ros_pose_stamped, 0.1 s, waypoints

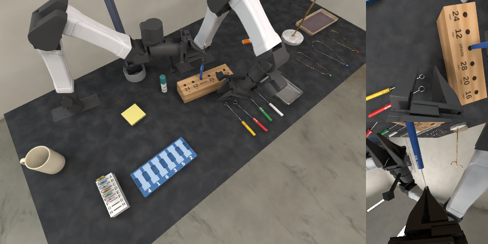R 207 240 991, 37 93 0, -93 37 -1, 1. L 327 263 874, -20 -38 -90, -91 41 3, 35. Camera 646 -73 1484, -40 21 -89, 45 89 1
right_pose: {position: {x: 0.2068, y: 0.2400, z: 0.9907}, orientation: {x: -0.397, y: 0.585, z: 0.394, w: 0.587}}
right_gripper: {position: 0.0008}
left_pose: {position: {x: 0.3271, y: 0.2631, z: 0.8735}, orientation: {x: 0.533, y: -0.817, z: 0.109, w: 0.191}}
left_gripper: {position: 0.0346}

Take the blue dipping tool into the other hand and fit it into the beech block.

right_pose: {position: {x: 0.2062, y: 0.2414, z: 0.9896}, orientation: {x: -0.397, y: 0.577, z: 0.398, w: 0.593}}
right_gripper: {position: 0.0004}
left_pose: {position: {x: 0.3279, y: 0.2627, z: 0.8741}, orientation: {x: 0.532, y: -0.820, z: 0.108, w: 0.184}}
